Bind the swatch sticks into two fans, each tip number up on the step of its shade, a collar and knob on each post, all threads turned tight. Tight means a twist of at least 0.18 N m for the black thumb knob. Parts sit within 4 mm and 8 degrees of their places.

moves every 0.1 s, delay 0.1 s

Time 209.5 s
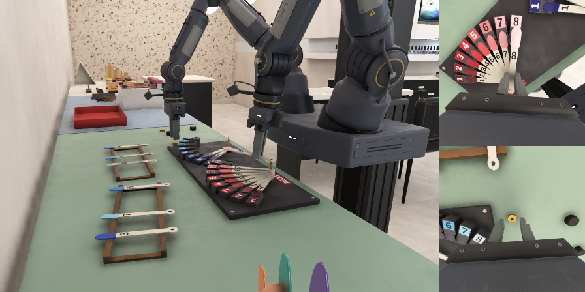C516 R462575543500600500463500593034e495449565 L525564454489599505540500592012e557437421

R501512501 L501502500
R501511501 L501503500
R501507500500500500466 L501503500
L501503499
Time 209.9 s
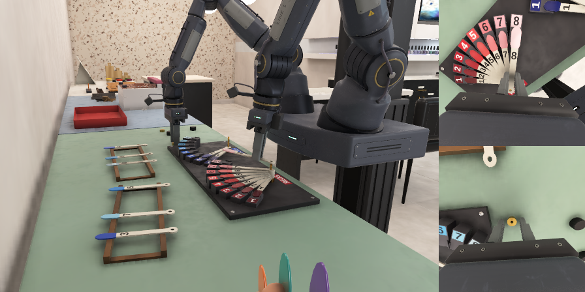C516 R462580543500600500463500593034e492452564 L525565454489599505540500592012e555438422

R501500500 L502503499
L502502500
hold
hold
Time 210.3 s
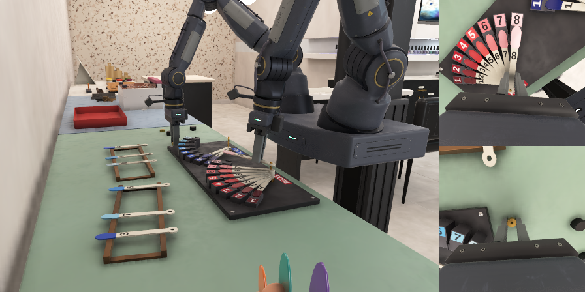C516 R462580543500600500463500593019e492452563 L526566454488599505540500592012e554438422

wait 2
L501502500
L501504500
L501505500
L501505500499500499500
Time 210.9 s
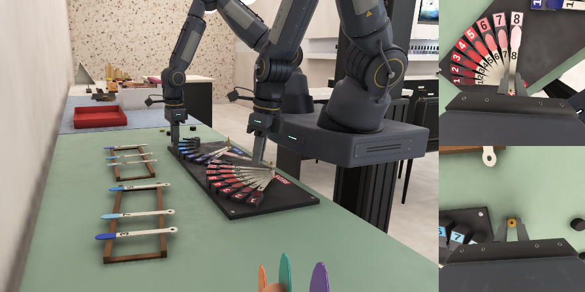C516 R462580543500600500463500593019e492452563 L526568454489599505540500592012e552439423

L501505500498500496500
R501498500 L500504500497500493500
R501492499 L500503500497500492500
R502484499 L501503500497500494512
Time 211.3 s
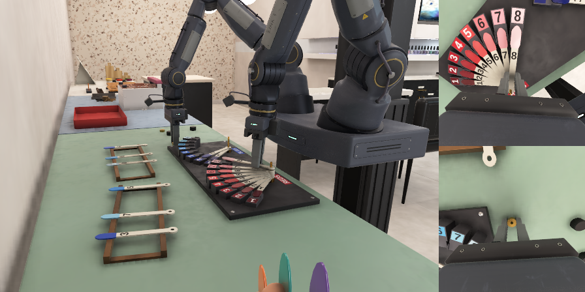C516 R462580543500600500463500593019e492452563 L525569454496600502540500592012e549441423

R505474495 L501502500
R510467489 L501501500
R517465479 L501500500500500500500
R524470470 L501499500
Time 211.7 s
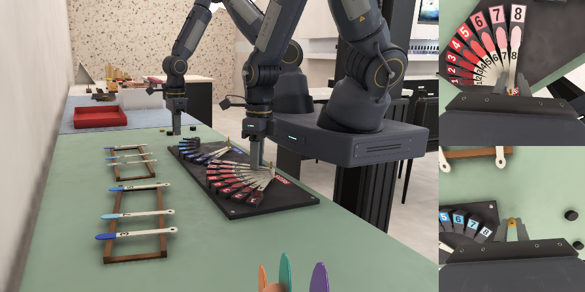C516 R465569540500600500463500593019e499445564 L525570454500600500540500592024e546443423

R529481463499500500500 L501492500
R533491459499500501500 L500485499
R533498459 L499481497
R534500458 L496482493500498500500
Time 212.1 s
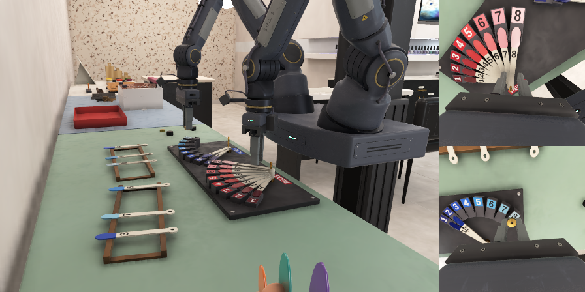C516 R477562524499600499463500593019e506438558 L525566454500600500540500592024e549441422

R534500457 L489488484500496500500
R533499459 L481496475500494500500
R534499458499500501500e506499469 L474500467500491500500
R534500458 L469500460500490500500
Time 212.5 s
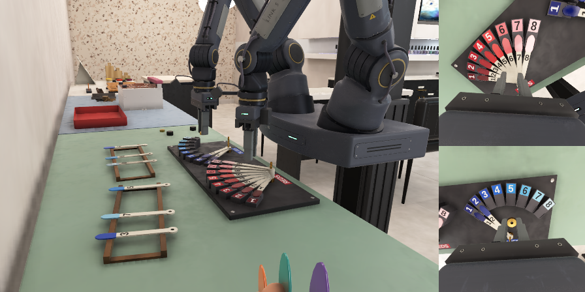C516 R491562506498600500463500593019e508436544 L519562446500600500534500594024e555440417

R533500458 L467499457500489500500
R534499458 L467499457500489500500
R533499459 L468500459500489501500e496516483
R533499459499500501500 L467500458499489501500
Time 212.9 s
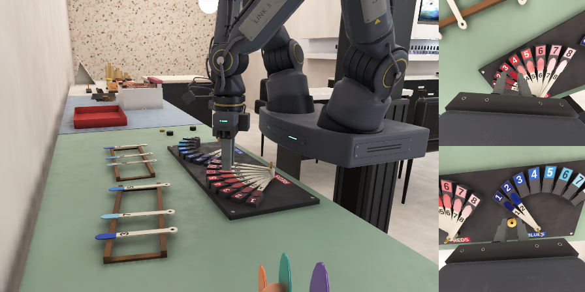C516 R507562486497600499463500593019e514436526 L503562426500600501516499599024e554447408

R533499459 L467499458499490500500
R533499459 L468499458500489500500
R533500458 L467499457500489501500
R532500460 L467500458499489501500
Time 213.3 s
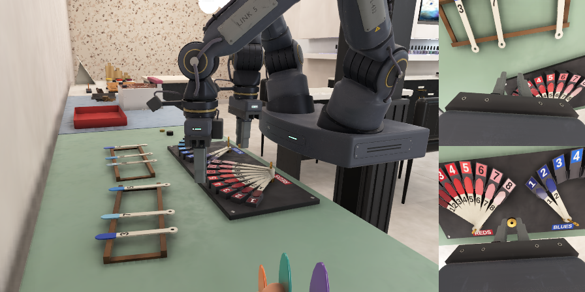C516 R519562470496600499463500593019e520437515 L491562409500600501502499600024e551453404

R532500461499500501500 L466503458499489500500
R530500464 L467507460499490500500
R523502473 L473515466499491501500
R515503482 L479521474499493501500
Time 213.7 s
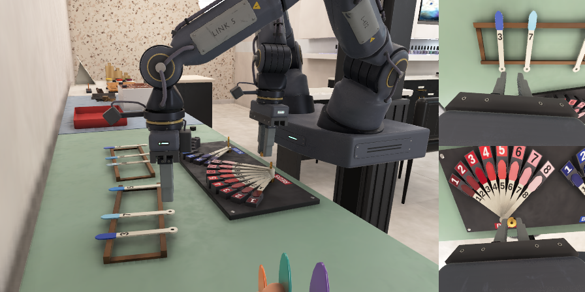C516 R531562453495600498463500593019e529440503 L476565392500600500487500599024e544464401

R508503491 L487520484500496500500
R503502497 L493512492500498500500
L497505497499499501500
R501500501
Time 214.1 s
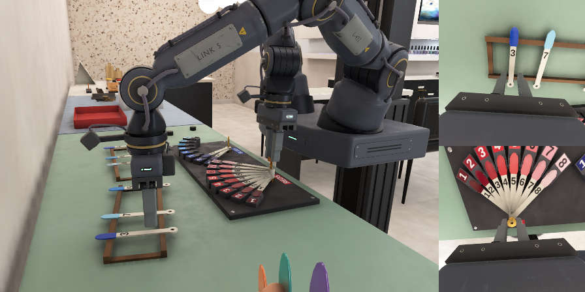C516 R534564450496600498463500593019e531443498 L471572385501600501481500598024e538474399

hold
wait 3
R500499502 L500499502
R500499503
L500499502
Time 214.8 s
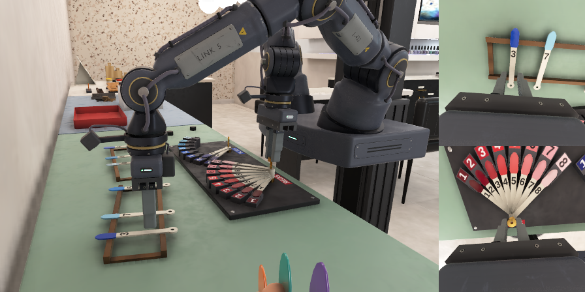C516 R534564450496600498463500593019e531443498 L471572385500600500481500598024e538474399

R500500502
R500500501
hold
L501500501
L501502501500499500500
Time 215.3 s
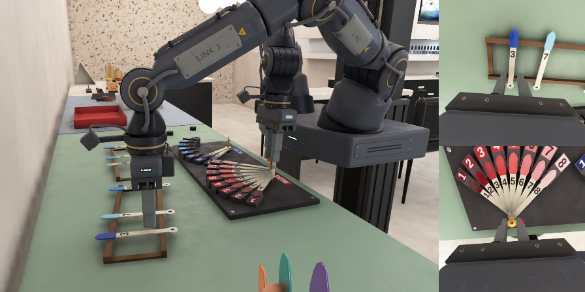C516 R534564450496600498463500593019e531443498 L471572385500600500481500598024e538474400

L502506501
R501501502 L502509500
R501502502 L502510501
R501503501 L501508501
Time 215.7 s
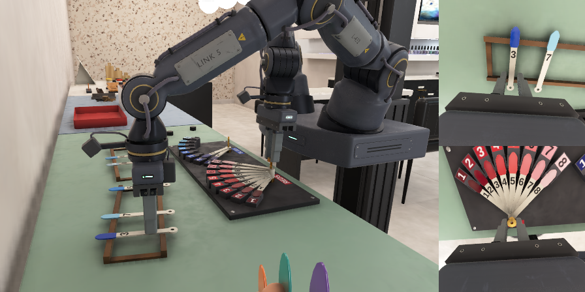C516 R534564450496600498463500593019e531443498 L471576385500600500480500598024e537476399

R501503501 L500504501500500500476
R501502501
R501502502
hold
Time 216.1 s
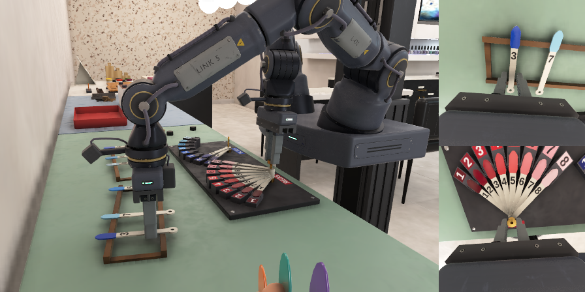C516 R534566450495600498463500593019e532443497 L471578385500600500480500598014e537477399

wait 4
R501501501
R501503501
R501505501
R501505502
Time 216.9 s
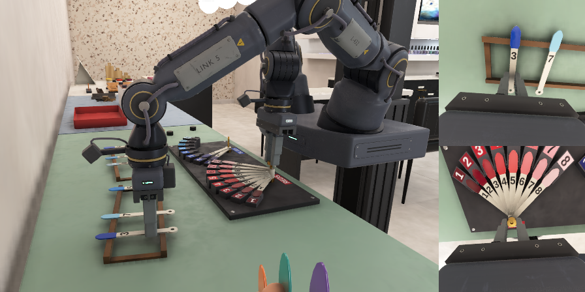C516 R534567450495600498463500593019e532444497 L471578385500600500480500598012e537477399

R501504502501500497500
R500503501502500495500
Re484507501
hold
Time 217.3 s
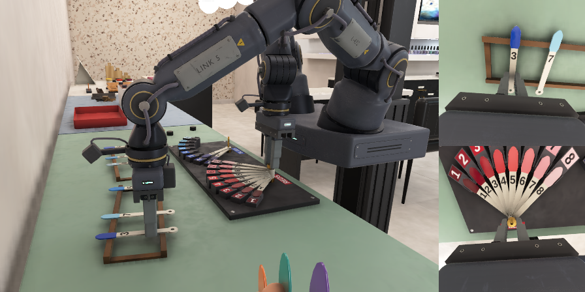C516 R534569450499600499463500593019e529446496 L471578385500600500480500598012e537477399

R501499501500500500500 L501499501
hold
R500499501500500500516
hold
hold
